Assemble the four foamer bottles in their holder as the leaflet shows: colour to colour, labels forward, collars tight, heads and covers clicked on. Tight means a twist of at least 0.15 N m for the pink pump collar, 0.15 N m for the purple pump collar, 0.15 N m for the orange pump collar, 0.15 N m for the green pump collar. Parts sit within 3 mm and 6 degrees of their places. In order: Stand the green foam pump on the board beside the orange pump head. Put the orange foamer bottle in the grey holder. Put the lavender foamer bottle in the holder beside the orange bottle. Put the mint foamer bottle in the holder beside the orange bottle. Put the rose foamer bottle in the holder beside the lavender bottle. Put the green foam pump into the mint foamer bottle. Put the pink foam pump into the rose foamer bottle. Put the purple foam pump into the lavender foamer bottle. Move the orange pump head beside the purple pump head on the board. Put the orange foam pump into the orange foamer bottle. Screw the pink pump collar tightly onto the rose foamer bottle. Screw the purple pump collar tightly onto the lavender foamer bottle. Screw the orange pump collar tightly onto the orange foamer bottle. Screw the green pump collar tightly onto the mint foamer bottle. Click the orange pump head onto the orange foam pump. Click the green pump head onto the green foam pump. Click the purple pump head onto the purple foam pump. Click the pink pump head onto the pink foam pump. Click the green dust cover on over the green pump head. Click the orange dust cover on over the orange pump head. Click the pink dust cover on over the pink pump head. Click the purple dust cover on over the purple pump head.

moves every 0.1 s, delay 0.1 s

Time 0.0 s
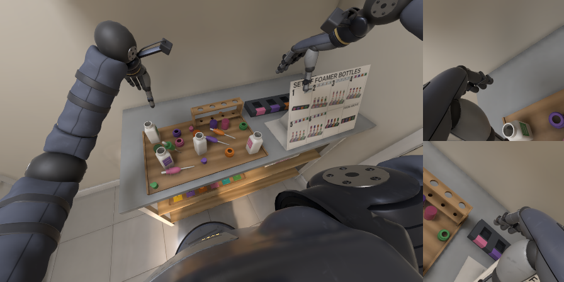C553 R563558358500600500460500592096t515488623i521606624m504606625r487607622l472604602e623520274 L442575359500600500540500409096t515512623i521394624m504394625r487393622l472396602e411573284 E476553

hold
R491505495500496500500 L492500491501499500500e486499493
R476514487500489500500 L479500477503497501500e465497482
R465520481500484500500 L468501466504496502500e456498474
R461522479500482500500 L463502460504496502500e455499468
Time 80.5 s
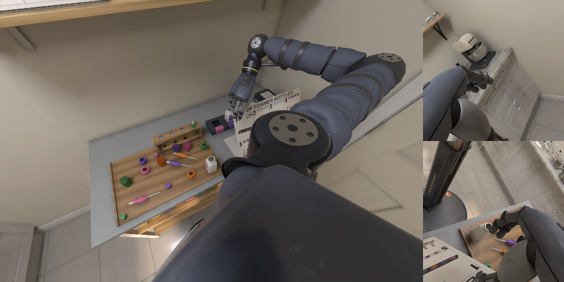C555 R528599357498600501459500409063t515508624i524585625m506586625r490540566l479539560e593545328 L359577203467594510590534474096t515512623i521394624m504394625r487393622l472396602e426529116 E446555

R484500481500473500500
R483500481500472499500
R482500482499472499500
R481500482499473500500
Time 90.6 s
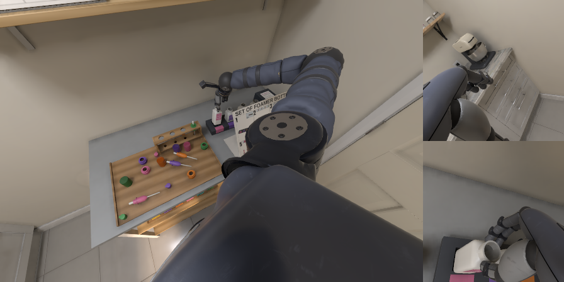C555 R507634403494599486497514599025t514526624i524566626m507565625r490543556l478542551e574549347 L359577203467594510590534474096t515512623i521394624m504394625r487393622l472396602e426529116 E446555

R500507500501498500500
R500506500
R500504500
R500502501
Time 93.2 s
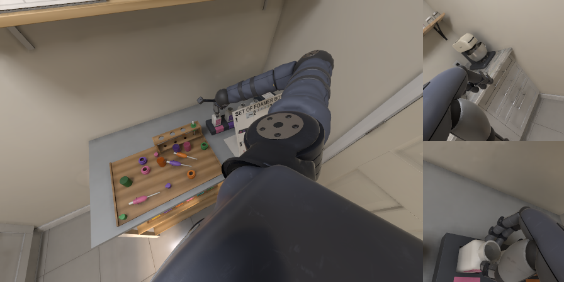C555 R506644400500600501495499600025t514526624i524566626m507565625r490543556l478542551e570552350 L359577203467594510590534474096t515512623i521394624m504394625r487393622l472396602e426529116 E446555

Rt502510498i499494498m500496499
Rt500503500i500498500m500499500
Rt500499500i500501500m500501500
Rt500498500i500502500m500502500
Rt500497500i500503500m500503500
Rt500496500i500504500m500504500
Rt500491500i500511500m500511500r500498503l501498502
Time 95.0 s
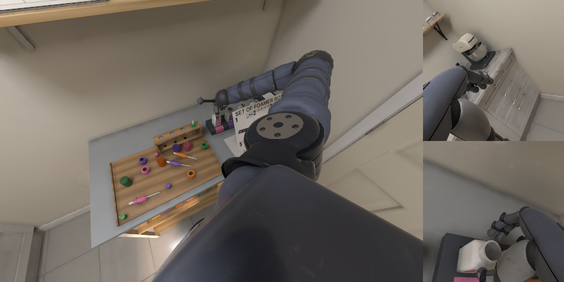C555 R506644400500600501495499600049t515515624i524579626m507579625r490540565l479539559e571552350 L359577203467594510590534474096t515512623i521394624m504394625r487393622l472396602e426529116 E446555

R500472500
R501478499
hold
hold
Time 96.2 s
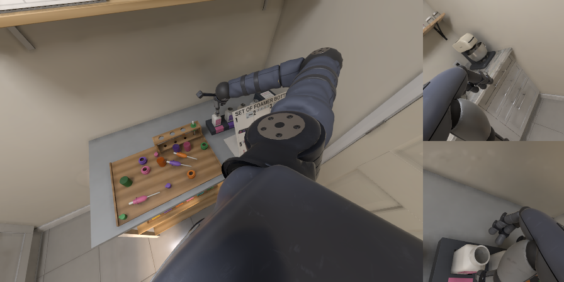C555 R506635400500600501495499600054t515508625i522588627m505566618r490540566l479539559e574550348 L359577203467594510590534474096t515512623i521394624m504394625r487393622l472396602e426529116 E446555

Ri496510497
Rm501499489
Rm500500496
hold
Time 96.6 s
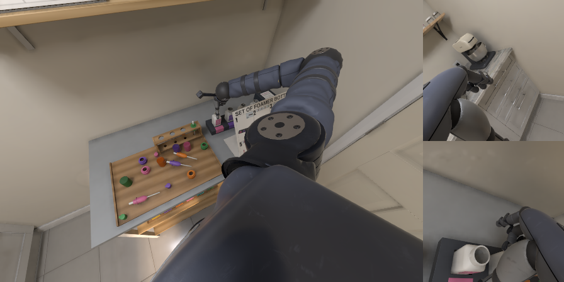C555 R506635400500600501495499600072t515488623i516606624m506544576r490540566l479539559e574549348 L359577203467594510590534474096t515512623i521394624m504394625r487393622l472396602e426529116 E446555

R493498495499498500500t500512501i500492502
R479495487499495500500t500516501i500488502
R468492479500493500500t500514501i500488501
R462490475500492500500t500512500i500488500
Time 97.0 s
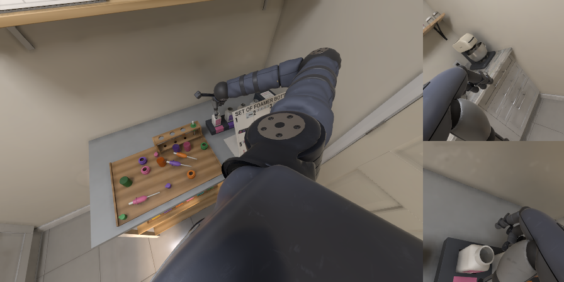C555 R500634396500600500490500599054t515501624i516596626m506544574r490540566l479539559e571551349 L359577203467594510590534474096t515512623i521394624m504394625r487393622l472396602e426529116 E446555

R460490473500491500500t500513500i500489500
R460490473499491500500t500513500i500488500e480504512
R461490474499492500500t500510500i500488500e477503512
R463490476500492500500t500502500i500494500e476504511
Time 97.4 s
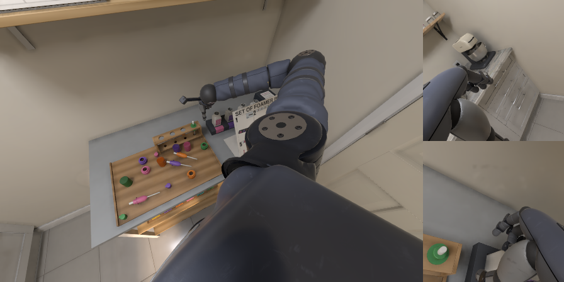C555 R482630385500600500477500597032t515515625i516582626m506544574r490540566l479539559e563553354 L359577203467594510590534474096t515512623i521394624m504394625r487393622l472396602e426529116 E446555

R473494481500494500500t500501500i500495500e481504508
R487497491500497500500t500498500i500499500
Rt500507499i500491499m500500499r500500499l500500499
R501500500t500502500i500498500m500499500r500500501l500500501
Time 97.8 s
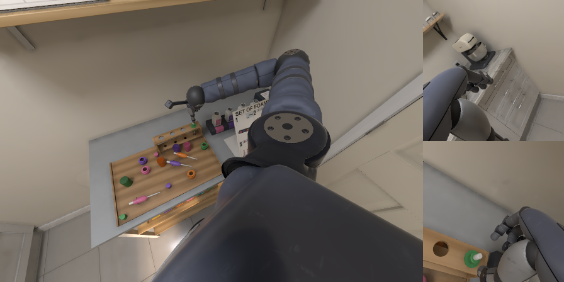C555 R473627378500600500470500595028t515517625i516576626m506544574r490540566l479539559e558554356 L359577203467594510590534474096t515512623i521394624m504394625r487393622l472396602e427529116 E446555

Rt500507499i500493499m500500499r499500500l500500499
Rt500499500i500503500m500500501r500500501l500500501
R500502500t500503500i500497500
R500509500t500503500i500497500m500500501
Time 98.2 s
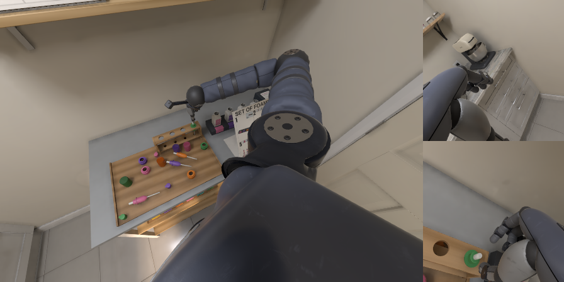C555 R473627378500600500470500595020t515522624i516571625m506544573r490540566l479539559e558554356 L359577203467594510590534474096t515512623i521394624m504394625r487393622l472396602e426529116 E446555

R501516500i499496500
R501518500t500504500i499496500
R500518500499500500500t500503500i500496500
R500513500t500503500i500496500
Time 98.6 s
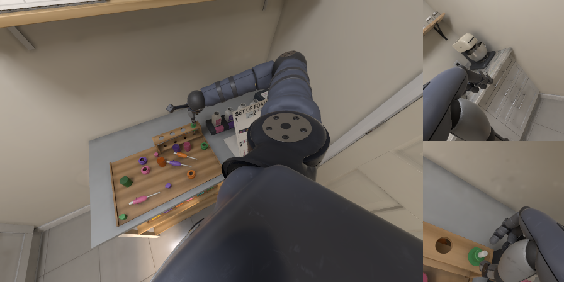C555 R473634378500600500470500596015t515526624i515568625m506544574r490540566l479539560e556556357 L359577203467594510590534474096t515512623i521394624m504394625r487393622l472396602e426529116 E446555

R500508499t499503500i500495500
R500504500t500503500i500496500
Rt500503500i500495500
Rt500503500i500495500
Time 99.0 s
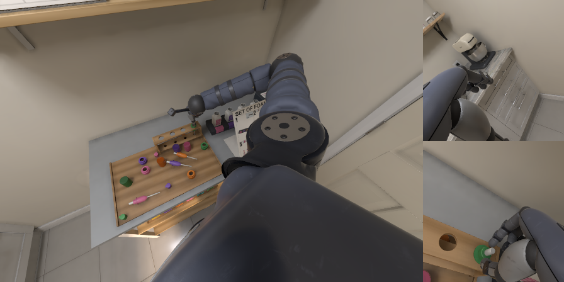C555 R473637378500600499470501595009t515529624i515562625m506544574r490540566l479539560e555557357 L359577203467594510590534474096t515512623i521394624m504394625r487393622l472396602e426529116 E446555

Rt500503500i501495500
Rt500504500i501495500
Ri501495500
Rt499504500i500495500
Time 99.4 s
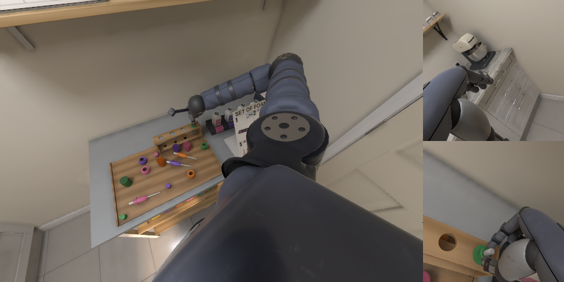C555 R473637378500600499470501595002t515533624i516557626m506544574r490540566l479539560e555557357 L359577203467594510590534474096t515512623i521394624m504394625r487393622l472396602e426529116 E446555

Rt499500500i500499500
Rt500504499i500495498m500500499r500500499l500500499
Ri501495498m500500497r500500497l500500497
Rt501506499i501494498
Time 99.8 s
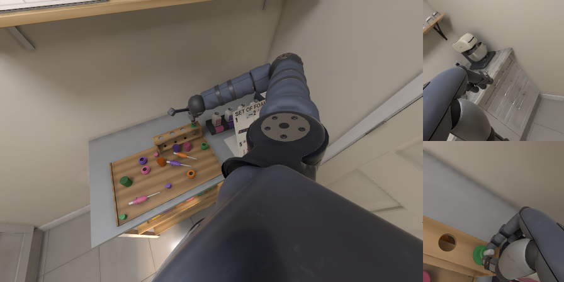C555 R473637378500600499470501595001t515534624i516555626m506544574r490540566l478539559e555557357 L359577203467594510590534474096t515512623i521394624m504394625r487393622l472396602e426529116 E446555

Rm500500497r500500497l501500497
Rt501505499m500500497r500501498l501501498
Rm500500497r500501498
hold
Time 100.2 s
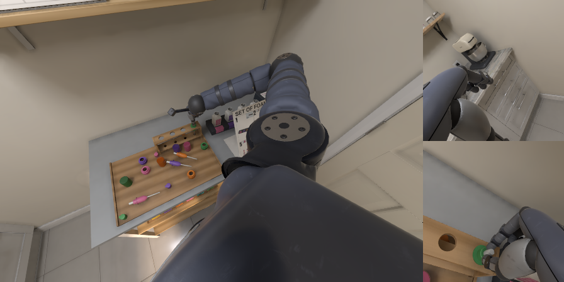C555 R473637378500600499470501595000t515534625i516555626m506544570r490540562l479539556e555557357 L359577203467594510590534474096t515512623i521394624m504394625r487393622l472396602e426529116 E446555

hold
R500486500
R500470500
R500458499
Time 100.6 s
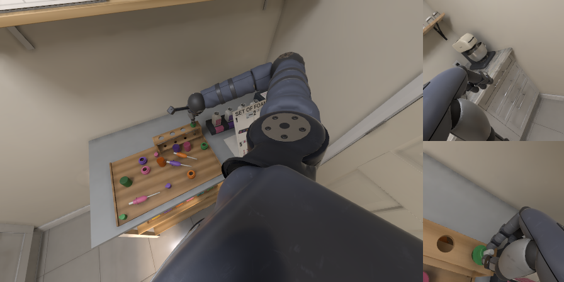C555 R473631378500600499470501595000t515534625i516555626m506544569r490541561l479540555e557555356 L359577203467594510590534474096t515512623i521394624m504394625r487393622l472396602e426529116 E446555

R501453499
R503450502500501500500
R508450505500503500500
R519457510499505499500
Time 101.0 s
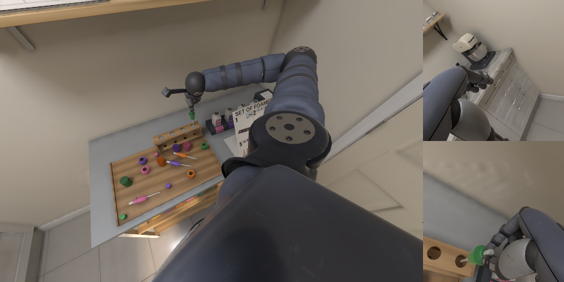C555 R475609379500600500473500596000t515534625i516555626m506544569r490541561l479540555e563551354 L359577203467594510590534474096t515512623i521394624m504394625r487393622l472396602e426529116 E446555

R530467516499505499500
R540481521500505500500
R545492524500506500500
R546497525499506500500
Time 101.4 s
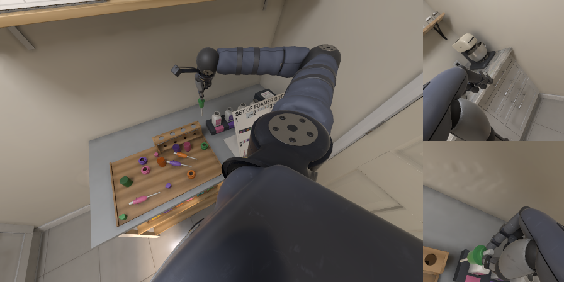C555 R491600388500600499481501598000t515534625i516555626m506544569r490541561l479540555e575548346 L359577203467594510590534474096t515512623i521394624m504394625r487393622l472396602e426529116 E446555

R546499524499506500500e527498479
R546500524500506500500e524500480
R546500524500506499500e521500480
R546500524500505500500
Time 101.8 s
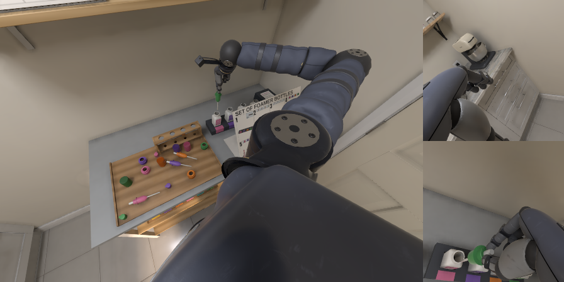C555 R512600399500600498490502599000t515534625i516555626m506544569r490541561l479540555e586547337 L359577203467594510590534474096t515512623i521394624m504394625r487393622l472396602e426529116 E446555

R546501524500505500500
R546500525500506500500
R546500524499506500500
R546500524500506500500e508501490
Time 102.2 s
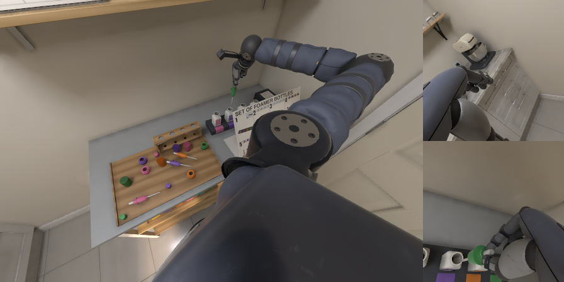C555 R532600409500600497498503600000t515534625i516555626m506544569r490541561l479540555e592546330 L359577203467594510590534474096t515512623i521394624m504394625r487393622l472396602e426529116 E446555

R546500524500506499500e506504493
R546499524500506499500
R546500525500506500500
R546503524500506500500
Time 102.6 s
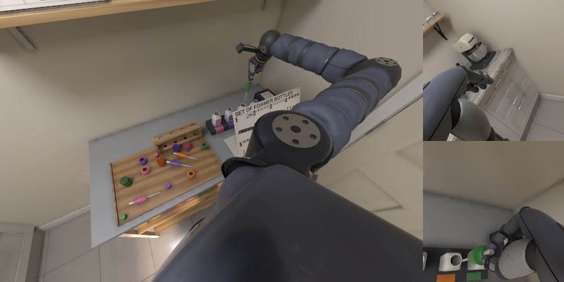C555 R553600420500600496507504600000t515534625i516555626m506544569r490541561l479540555e593547328 L359577203467594510590534474096t515512623i521394624m504394625r487393622l472396602e426529116 E446555

R542506522500505500500
R531514517500504500500
R520520510
R509514505501501499500
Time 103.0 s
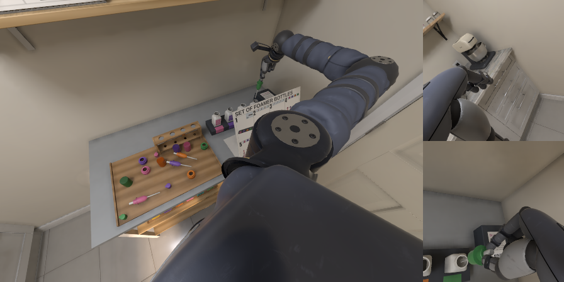C555 R567606427499600495513505599000t515534625i516555626m506544569r490541561l479540555e592547330 L359577203467594510590534474096t515512623i521394624m504394625r487393622l472396602e426529116 E446555

hold
hold
hold
hold
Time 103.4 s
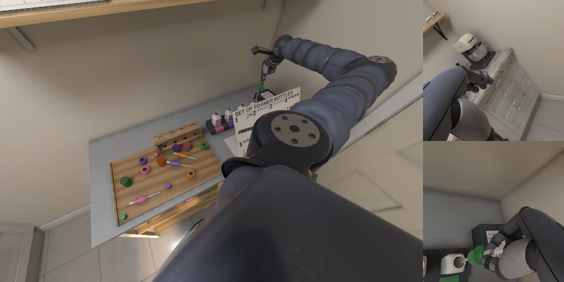C555 R568607428500600496513504599000t515534625i516555626m506544569r490541561l479540555e592547330 L359578203467594510590534474096t515512623i521394624m504394625r487393622l472396602e426529116 E446555

hold
R501510500
R501520499
R500524499
R500523500
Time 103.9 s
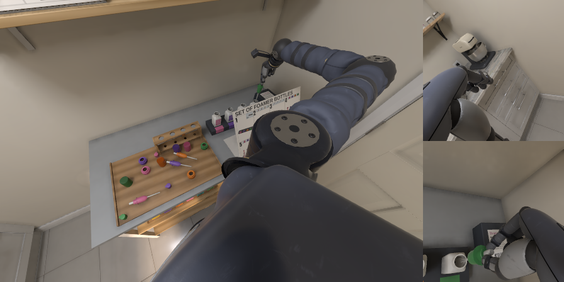C555 R568613428500600496513504599000t515534625i516555626m506544569r490541561l479540555e591547331 L359577203467594510590534474096t515512623i521394624m504394625r487393622l472396602e426529116 E446555

R501519500
R501516500e499504503
R500514500
R500515500
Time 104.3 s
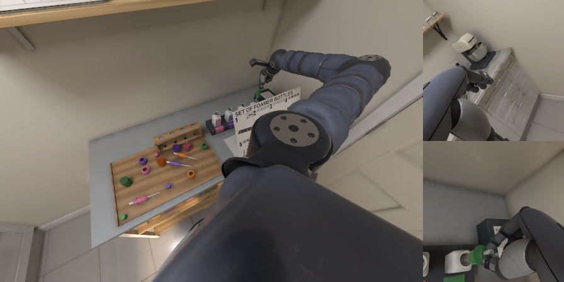C555 R568621428500600496513504599000t515534625i516555626m506544569r490541561l479540555e590548332 L359577203467594510590534474096t515512623i521394624m504394625r487393622l472396602e426529116 E446555

R501518499
R501520500
R500521500
R500520500
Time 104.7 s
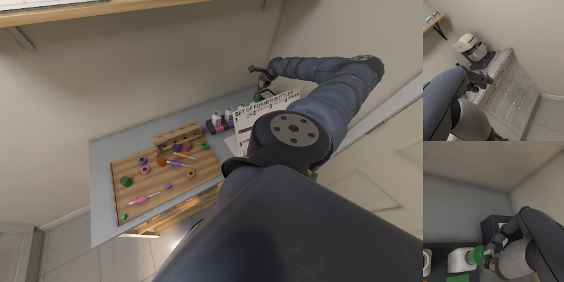C555 R568629428500600496513504599000t515534625i516555626m506544569r490541561l479540555e588548335 L359577203467594510590534474096t515512623i521394624m504394625r487393622l472396602e426529116 E446555

R501516500
R500511500
hold
R500501500
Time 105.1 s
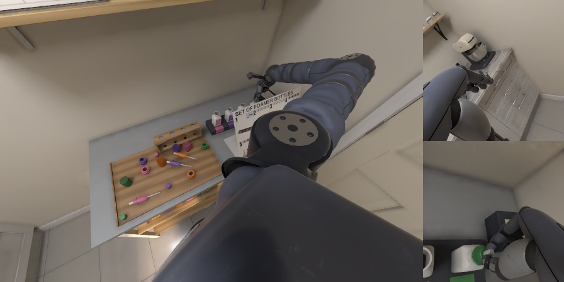C555 R568635428500600496513504599000t515534625i516555626m506544569r490541561l479540555e586548337 L359577203467594510590534474096t515512623i521394624m504394625r487393622l472396602e426529116 E446555

hold
hold
hold
hold
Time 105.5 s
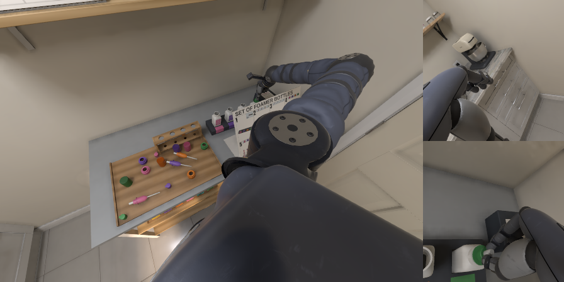C555 R568635428500600496513504599000t515534625i516555626m506544569r490541561l479540555e586548337 L359577203467594510590534474096t515512623i521394624m504394625r487393622l472396602e426529116 E446555

R500500499
hold
hold
hold
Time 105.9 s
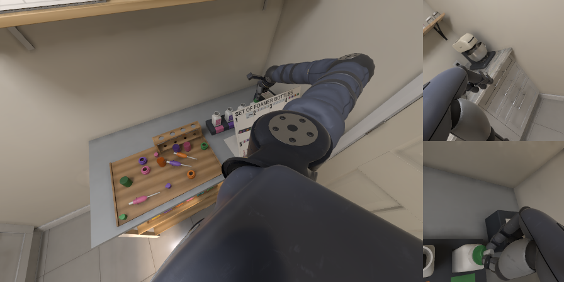C555 R568635427500600496513504599000t515534625i516555626m506544569r490541561l479540555e586548337 L359577203467594510590534474096t515512623i521394624m504394625r487393622l472396602e426529116 E446555

Rt500503499i500498499
Rt499500500i500499500
Rt500498500i500502500
Rt500497500i500503500
Rt501496500i500504500
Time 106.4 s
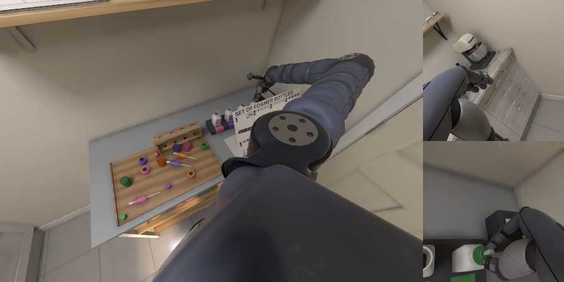C555 R568635427500600496513504599002t515533625i516556626m506544568r490541561l479540555e586548337 L359577203467594510590534474096t515512623i521394624m504394625r487393622l472396602e426529116 E446555

Rt500493500i499510500m500500502r500500501l500500501
Rt500486500i499516500r500500502l500500502
Rt500490500m500500502
Rm500500502r500500502l500500502
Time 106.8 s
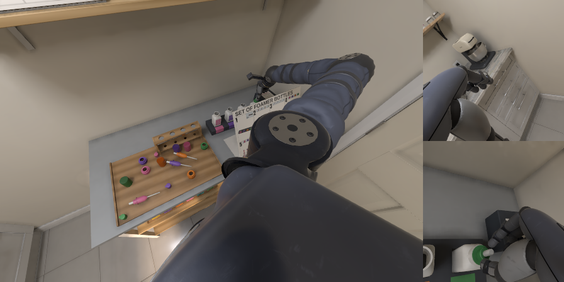C555 R568635427500600496513504599019t515522625i515569626m506544570r491541563l479540557e586548337 L359577203467594510590534474096t515512623i521394624m504394625r487393622l472396602e426529116 E446555

Rm500500502r499500502
Rm500500502
Rm500500502r500499502l500499501
Rm500500502
hold
Rl500500501
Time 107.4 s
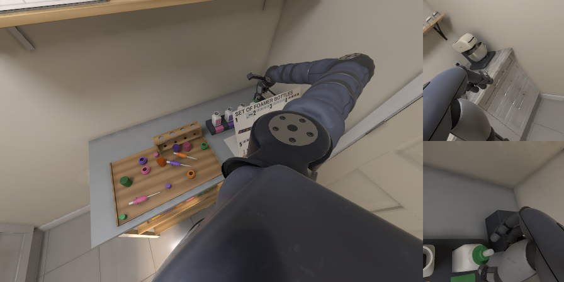C555 R568635427500600496513504599025t515519625i515574626m506543574r490540566l478539559e586548337 L359577203467594510590534474096t515512623i521394624m504394625r487393622l472396602e426529116 E446555

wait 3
R499489499
R499470499
R493458493500495500500e516499482
R482458483499486501500e519500478
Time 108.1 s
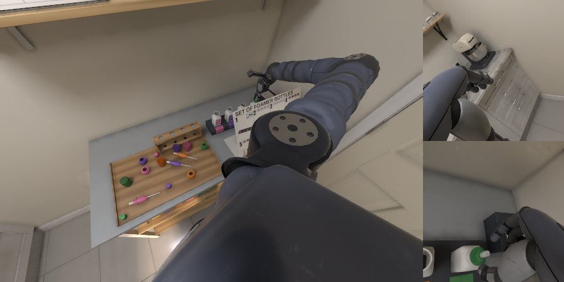C555 R568627427500600496512504599025t515519625i515574626m506544574r490540566l478539560e590548332 L359577203467594510590534474096t515512623i521394624m504394625r487393622l472396602e426529116 E446555

R472468474500479501500
R464483468500476500500
R460494465500475500500
R458499464500475501500
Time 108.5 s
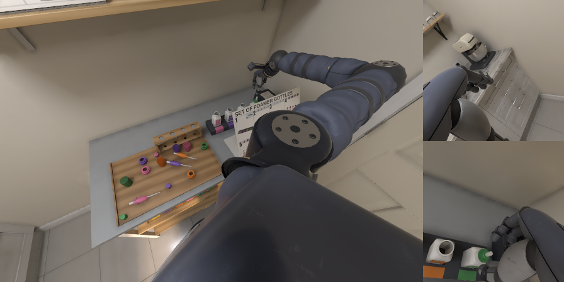C555 R555616415501600497481503598025t515519625i515574626m506544574r490540566l478539560e597547324 L359578203467594510590534474096t515512623i521394624m504394625r487393622l472396602e426529116 E446555

R459500463499474501500e506501490
R459500462499474501500e504503493
R458501462500475501500e502502496
R458501462500475501500e500502500
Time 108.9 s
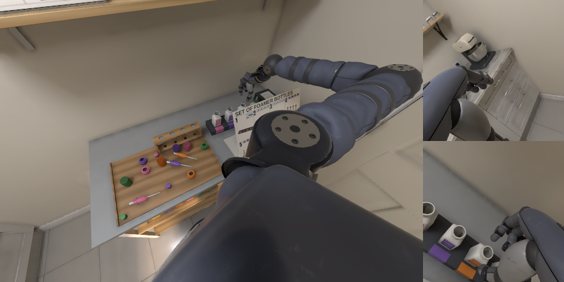C555 R537615399502600498445503584025t515519625i515574626m506544574r490540566l478539560e599547320 L359578203467594510590534474096t515512623i521394624m504394625r487393622l472396602e426529116 E446555

R459501463499474500500
R459501463499474500500
R459501463499475501500
R459500463499475501500e493504512
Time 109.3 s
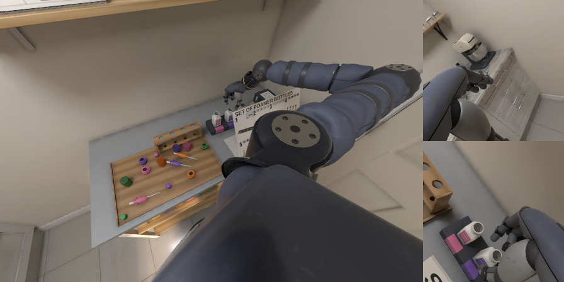C555 R519615383503600499418503557025t515519625i515574626m506544574r490540566l478539560e597547323 L359578203467594510590534474096t515512623i521394624m504394625r487393622l472396602e426529116 E446555

R459500463500475501500e490505515
R459500463500475501500e487503519
R459500463499475501500e483502523
R459500463499475501500e479502526
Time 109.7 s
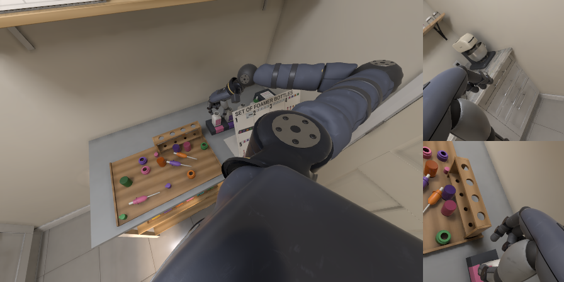C555 R500615367503600500402503522025t515519625i515574626m506544574r490540566l478539560e591548331 L359577203467594510590534474096t515512623i521394624m504394625r487393622l472396602e426529116 E446555

R459500464500475501500e475502528
R460500464500475501500
R460499463499475500500
R459499463500475500500
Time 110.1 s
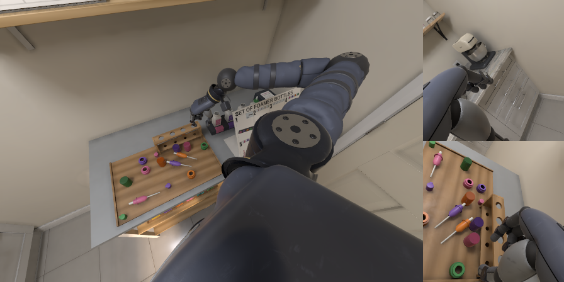C555 R482615350502600500401502483025t515519625i515574626m506544574r490540566l478539560e578549344 L359577203467594510590534474096t515512623i521394624m504394625r487393622l472396602e426529116 E446555

R459500463500475501500
R460500463499475501500
R460500464499475500500e445502526
R459500464500475500500e440498523
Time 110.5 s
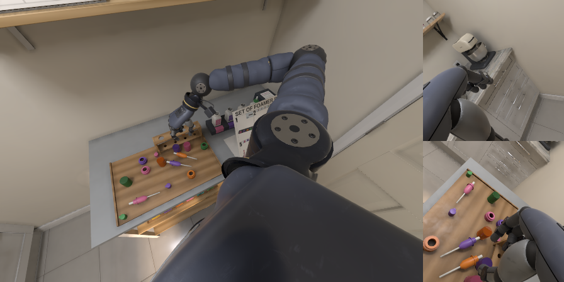C555 R464615334502600500415502447025t515519625i515574626m506544574r490540566l478539560e556550357 L359577203467594510590534474096t515512623i521394624m504394625r487393622l472396602e426529116 E446555

R459499464500475501500
R460499463499475501500
R460500463499475501500
R460500463500475501500
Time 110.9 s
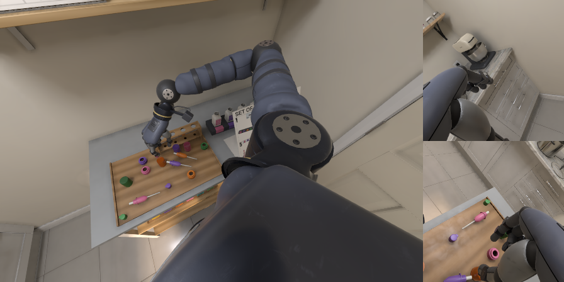C555 R446615318501600500442501419025t515519625i515574626m506544574r490540566l478539560e528551362 L359577203467594510590534474096t515512623i521394624m504394625r487393622l472396602e426529116 E446555

R460500463500476500500e431504493
R460500463500476500500e433505487
R459499464499475501500e434507480
R459500463499475501500e434506473
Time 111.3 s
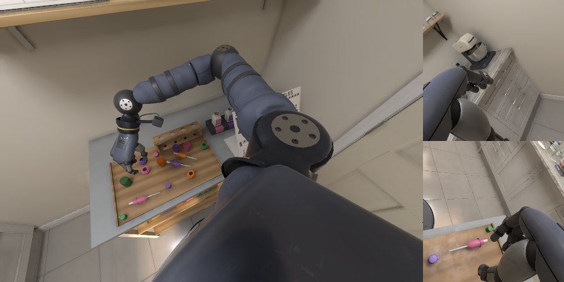C555 R428615302501600501476501403025t515519625i515574626m506544574r490540566l478539560e497554357 L359577203467594510590534474096t515512623i521394624m504394625r487393622l472396602e426528116 E446555

R461506465500475501500
R464516467500475500500
R471529473500475500500
R480541482500475501500
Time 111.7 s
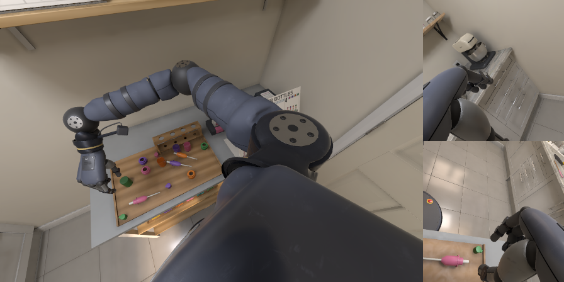C555 R412620287501600500515500401025t515519625i515574626m506544574r490540566l478539560e472561340 L359577203467594510590534474096t515512623i521394624m504394625r487393622l472396602e426529116 E446555

R490550491500480501500e473525466
R497554497500487501500e485525474
R500553500500494501500e493527480
R501550500e497527482
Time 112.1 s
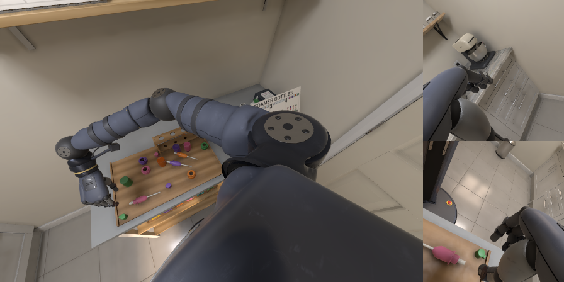C555 R408642283501600499540499408025t515519625i515574626m506544574r490540566l478539560e464573328 L359577203467594510590534474096t515512623i521394624m504394625r487393622l472396602e427529116 E446555

R500537500
R500517500
hold
hold
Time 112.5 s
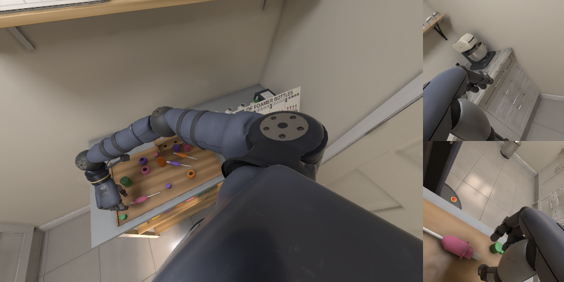C555 R408655283500600499540499409025t515519625i515574626m506544574r490540566l478539560e464578324 L359577203467594510590534474096t515512623i521394624m504394625r487393622l472396602e427529116 E446555

R501500501
hold
R500500501
R500500501
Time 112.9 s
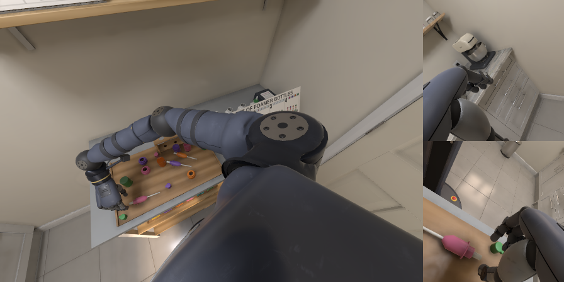C555 R408655283500600500540500408025t515519625i515574626m506544574r490540566l478539560e464578324 L359577203467594510590534474096t515512623i521394624m504394625r487393622l472396602e426529116 E446555

R500500501
hold
hold
hold
R501509499500499500500t500506500i500494500
